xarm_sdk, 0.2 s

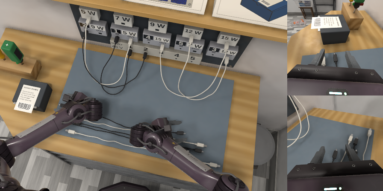R 455 -161 65, 38 -73 -57, -89 -46 0, 62. L 468 344 65, 17 80 -57, 98 -21 -1, 62. Base. Camera 149 -69 1202, 35 7 -93, 21 -98 0
right.set_servo_cartesian([455.4, -161.1, 64.7, -179.6, -55.5, -63.1])
right.set_gripper_position(477)
left.set_servo_cartesian([468.3, 344.2, 65.2, -179.4, -55.0, 77.2])
left.set_gripper_position(477)
base.move(0.0, 0.0, 0.0)

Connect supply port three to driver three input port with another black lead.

right.set_servo_cartesian([454.4, -160.7, 62.0, -179.6, -55.4, -63.7])
left.set_servo_cartesian([467.5, 343.3, 62.4, -179.4, -54.8, 77.6])
